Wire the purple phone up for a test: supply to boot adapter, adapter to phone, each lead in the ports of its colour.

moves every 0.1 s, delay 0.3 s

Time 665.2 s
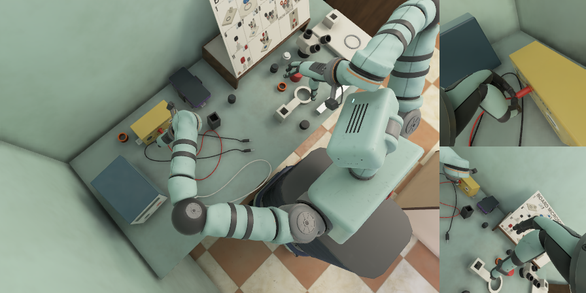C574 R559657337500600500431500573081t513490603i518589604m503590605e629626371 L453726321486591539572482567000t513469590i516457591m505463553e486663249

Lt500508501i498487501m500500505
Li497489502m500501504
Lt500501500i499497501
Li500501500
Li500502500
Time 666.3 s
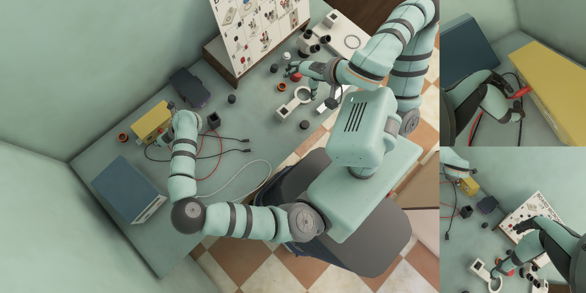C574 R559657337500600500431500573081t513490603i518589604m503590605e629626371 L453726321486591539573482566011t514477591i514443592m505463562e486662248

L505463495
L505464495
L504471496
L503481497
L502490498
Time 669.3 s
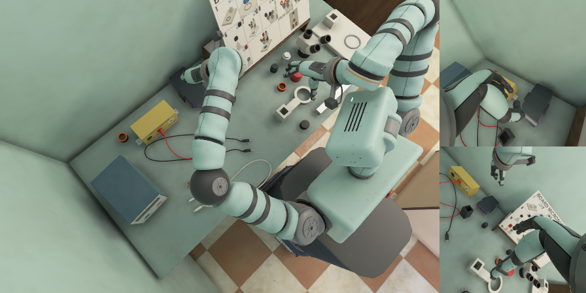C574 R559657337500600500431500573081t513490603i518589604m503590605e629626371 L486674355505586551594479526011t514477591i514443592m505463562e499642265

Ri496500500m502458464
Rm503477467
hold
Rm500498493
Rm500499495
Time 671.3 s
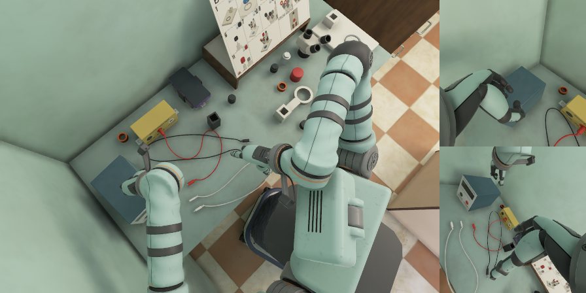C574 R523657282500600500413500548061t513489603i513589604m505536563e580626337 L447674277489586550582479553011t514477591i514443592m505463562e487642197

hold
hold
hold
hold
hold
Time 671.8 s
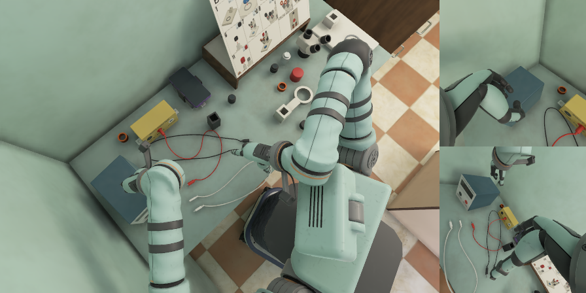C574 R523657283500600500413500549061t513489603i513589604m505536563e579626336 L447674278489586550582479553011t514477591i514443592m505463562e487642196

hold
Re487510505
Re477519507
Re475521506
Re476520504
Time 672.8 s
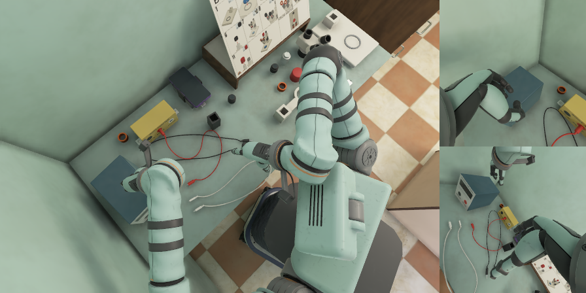C574 R523658283500600500413500550055t513492604i513583605m505536563e568635339 L448674279489586550582479553011t514477591i514443592m505463562e487642196

R477538500497512506500t500510490i501490497
R477539500496512506500t500511494i501491499e483521500
R476540500496511506500t501510498e487516499
R476540500496510507500t501510499i500495500e489513498
R477540500496509507500t500504499i501495498m500500499e488515498
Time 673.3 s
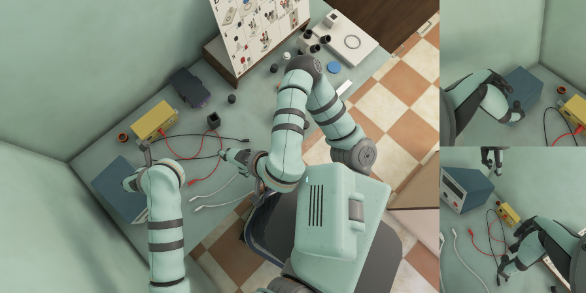C574 R511676283492600496424497565026t513511592i514563592m505536563e558644339 L447674278489586550582479553011t514477591i514443592m505463562e487642197

R477541500495509506500t499495500i500499500m500500499e488514496
R477541500495507506500t500499500i500499500m500501500e488514495
R478541501495506505500t501502500i500500501m500500501e488518497
R478541501494505504500e488522499
R480541501494504503500t500504500i500498500e488520496
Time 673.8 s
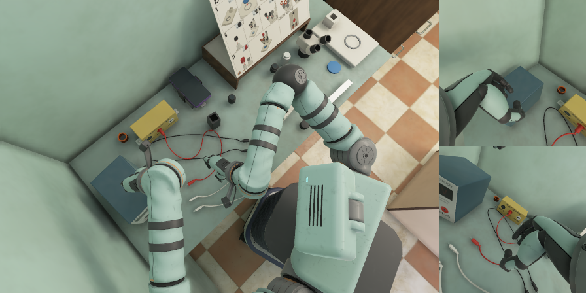C574 R497699283480597490438495578016t513517590i514556591m505536562e552651337 L448674278489586550582479553011t514477591i514443592m505463562e487642196

R483539501496502503500t501512496i502488495m500500498e489520496
R487534501497501502500t500501500i500501500m500500499e490518495
R492524501i499504501e494510496
R497515500m500500501
Rt500498501
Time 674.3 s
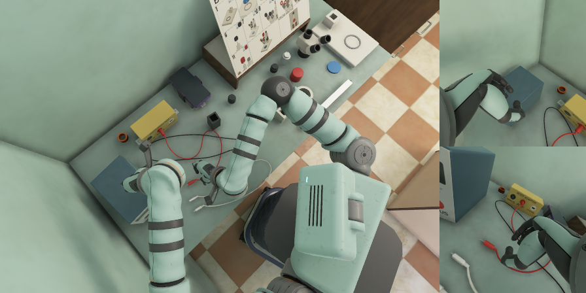C574 R486722283474595483444499583004t514527589i515550589m505536562e545661334 L448674278489586550582479553011t514477591i514443592m505463562e487642196

R501500500
hold
hold
hold
hold
R502497500
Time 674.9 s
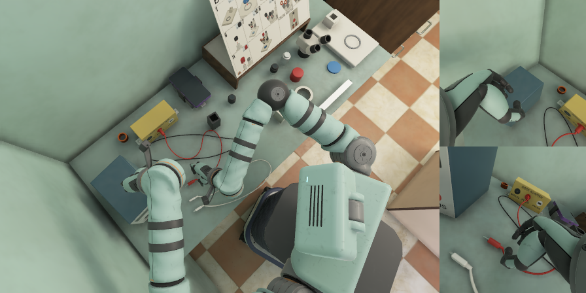C574 R484728283473595482444500583011t514523591i514556591m505536562e543664333 L448674278489586550582479553011t514477591i514443592m505463562e487642196

R503496500
hold
hold
R498503498
R496509497500501500500
R496514497e493508492
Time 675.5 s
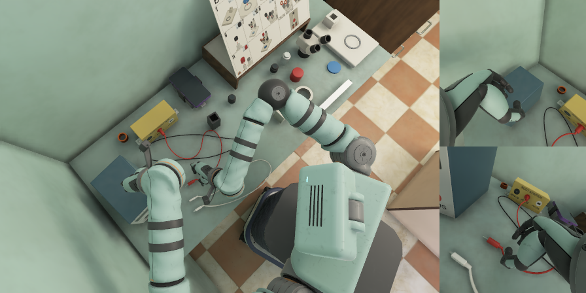C574 R484728283473595482444500583011t514523591i514556591m505536562e544664333 L448674278489586550582479553011t514477591i514443592m505463562e487642196

R497515497500501500500e494505492
R499512498e495506494
R500508500
R501503500
hold
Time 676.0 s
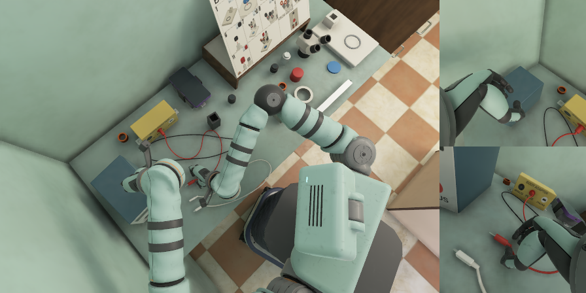C574 R482734281473595482445500584011t514523591i514556591m505536562e541666330 L447674278489586550582479553011t514477591i514443592m505463562e487642196

hold
Rt500502500i500498500
Rt500505500i500495500
hold
R501500500i501496500
Ri501496501
Ri501496501
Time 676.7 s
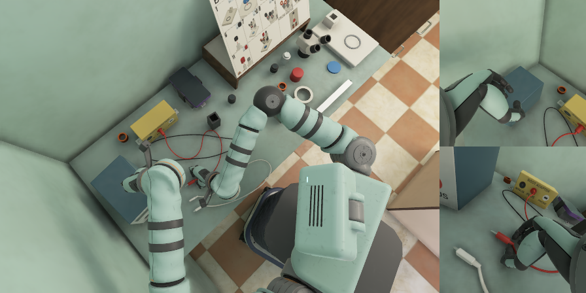C574 R482736281473595482445500584009t515524590i515555591m505536562e541667329 L448674278489586550582479553011t514477591i514443592m505463562e487642196

Rt500502500i500495500
Ri500495500
Rt500503500i500495500
R501500500t500503501i501496500
Rt500504500i500501500
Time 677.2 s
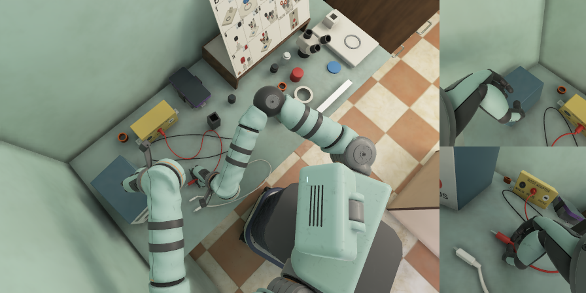C574 R482736281473595482445500584002t515528590i516548592m505536562e541667329 L448674278489586550582479553011t514477591i514443592m505463562e487642196

Rt500501499i500498499
Rt500503499i500496498m500500498
Rt500502499m500500497
hold
Rm500500497
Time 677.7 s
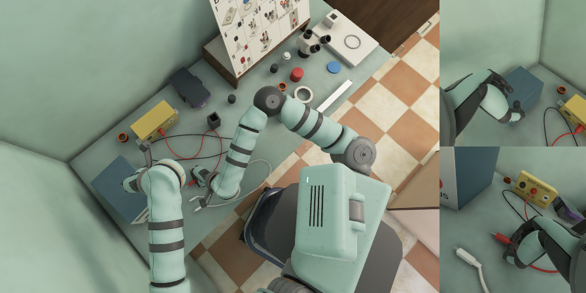C574 R482736281473595482445500584000t515530590i516546592m505536562e540667329 L448674278489586550582479553011t514477591i514443592m505463562e487642196

hold
hold
Rm500500498
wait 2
R501491500499501500500t500504499i501496498m500501498 L493499499497502502500t499506500i499494500
R501480498497504500500 L484500498493505504500t499512501i499489500
R501470493491511501500t500503499i500497499 L475500497489509506500t499514502i499487501
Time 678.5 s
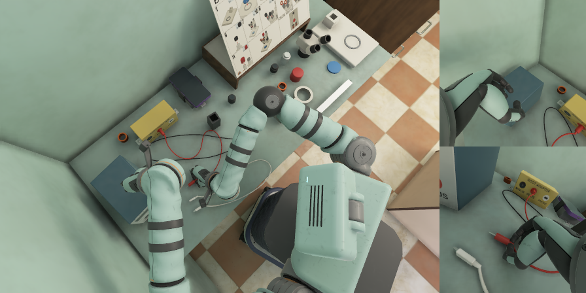C574 R482736281473595482445500584000t515530590i516544591m506537557e540667329 L448674278489586550582479553011t514477591i514443592m505463562e487642196

R500464488486518502500t500502499i500498499 L468502495485512508500t499509501
R498465482483521502500m500499501 L463504495482514510500
R498470476481522502500m500499502 L461506496481515511500
R497476472481523502500t501503499i501497499 L462509496480515511500
R496481470481523501500t501504499 L464512495480515511500
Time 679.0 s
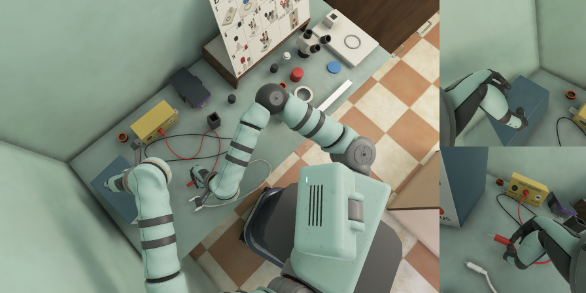C574 R481725278468592475459511591000t514530590i516544592m506538555e542662328 L436675276488592537589494545031t513490592i513431593m505463562e487642200

R495486467481523502500i501496498m500501499 L468517496482515510500
R494491466481523502500t501505498 L474522497484513509500
R492498467481523502500i501495497m500500498 L484520498490508506500
R491506468481523502500i500496497m500500498 L494515499495504504500
R488515472481523502500i500495497 L500508500
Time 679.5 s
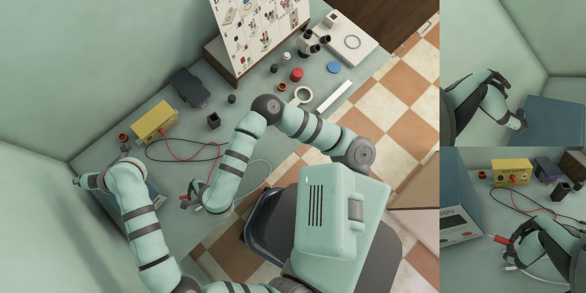C574 R478712262452579461499544590000t514530590i517544592m506537556e537664319 L415682273476597506596522514032t513491592i513429593m505463562e485648206

R485522478482523503500e492532483
R481526491482522503500t501505498m500500499e495530491
R478525502484519502500e498526499
R482518509489513502500e499520502
R488511510494507502500
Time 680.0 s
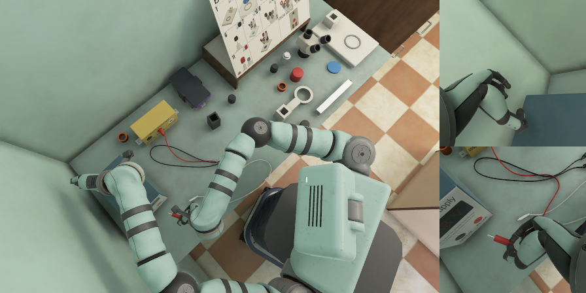C574 R471718245433563462533572561000t514530590i516544591m506537554e532676307 L410689272471596499596529504032t513491592i513429593m505463562e483651207

R494504507497503501500t501504498i501496498
Rt500503499i500497499m500500501
Rm500500502
Rm500500503
Rt501503499
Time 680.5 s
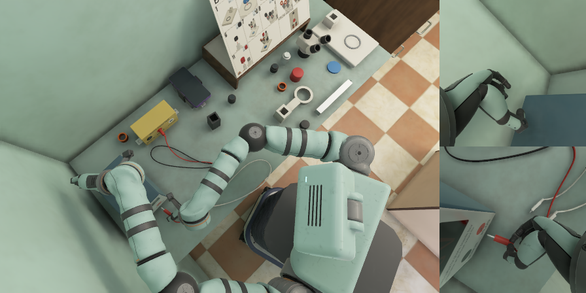C574 R462727248424555467543582539000t514530590i516544592m506537553e531685307 L410689272471596499596529504032t513491592i513429593m505463562e483651207

R500498501499501499500
R499497502498503498500
R499497503498503498500
R499497503498503498500
R499497503498504498500
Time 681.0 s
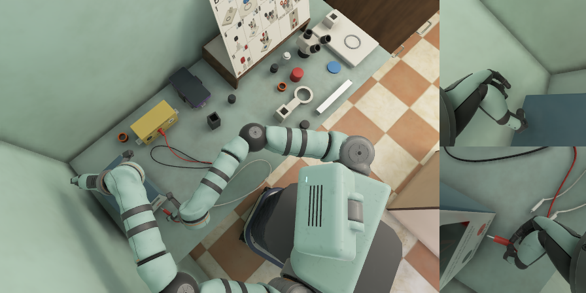C574 R462727248424556467544582538000t514530591i516544592m506537556e531685307 L410689272471596499596529504032t513491592i513429593m505463562e483651207

R499497503498503498500
R499498503499502499500
R499498502
R500498502
R500498502
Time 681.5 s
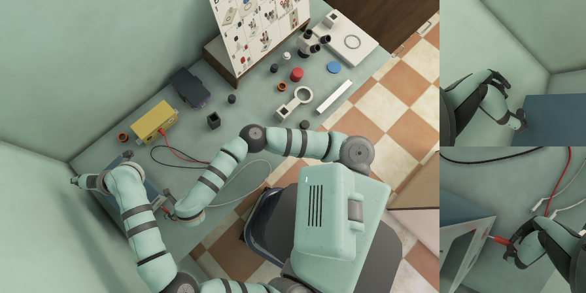C574 R460726250424558470549581532000t514530591i516544592m506537556e531685306 L410689272471596499596529504032t513491592i513429593m505463562e483651207

R500498502
R500498502
R500498502
R500498502
R500499502
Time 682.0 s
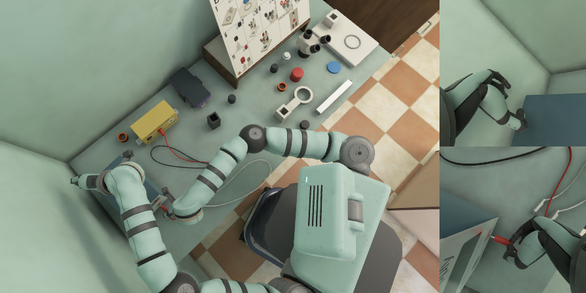C574 R459726251424558470550581531000t514530591i516544592m506537556e531685306 L410689272471596499596529504032t513491592i513429593m505463562e483651207

hold
Rt502504498
Ri501495497
Rt502506497i501494496m500500499 L501500500
Rt502508496i502492495m500500498 L501506500
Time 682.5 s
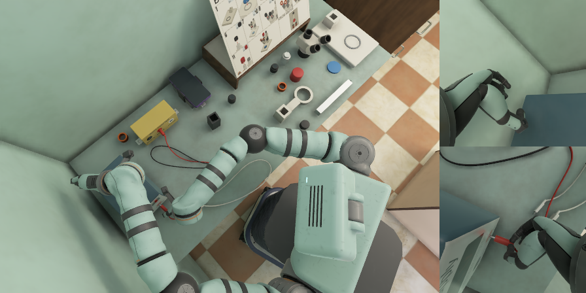C574 R459726251424558470550581531000t513530591i516544592m506537556e531685306 L410689272471596499596529504032t513491592i513429593m505463562e483651207

R501498501t502509496i502491495 L502512500
R500496500m500500498 L502513500
R499495500 L501511500
R499496501 L502509500
R499497503 L502506501
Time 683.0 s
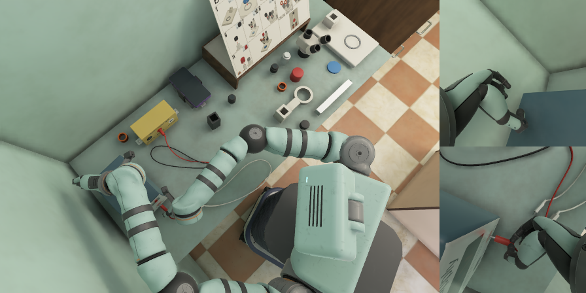C574 R459726251424558470550581531000t513531590i516543591m506537555e531685306 L410693272471596499596529504032t513491592i513429593m505463562e482653207

R498498504 L501505501
R496499505 Lt500503501
R495500505 Lt500504501
R496499504
R496499505 Lt501505501
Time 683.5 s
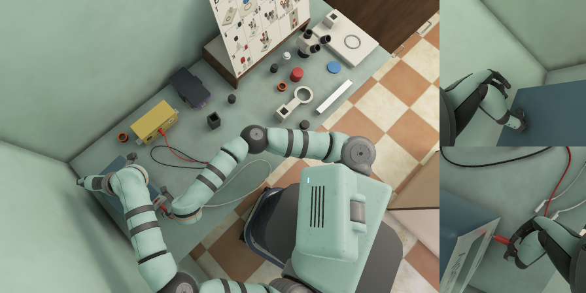C574 R458725251424558470550581531000t514531590i516544592m506537553e531684306 L411696272471596499596529504030t513489591i513429593m505463562e482654207

R496498505 Lt500506501
R495498506
R495499506 Lt500507501
hold
L500504501t500508501
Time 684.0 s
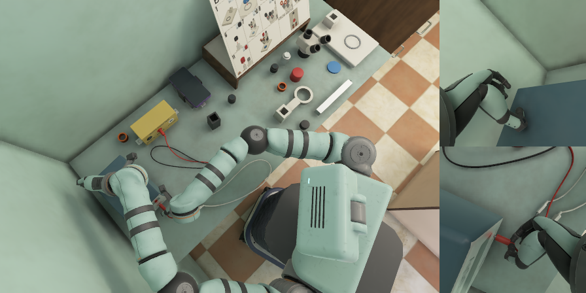C574 R457725252424558470550581531000t512532589i516544593m506537553e531685305 L411696272471596499596529504030t513489592i513429593m505463562e482654207

L500499500t500508501
R499498502 L500494500t500508501
L501489501t500508501
R500497502 L502486501t500503500
L502490500t500497499
